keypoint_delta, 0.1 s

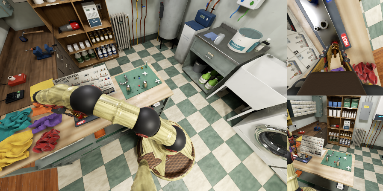R -563 755 264, 0 100 0, 5 0 -100, 25. Base. Camera 860, 1 86 50, 100 -1 0

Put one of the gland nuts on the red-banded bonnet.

R500501500502500490499500508 B500500500
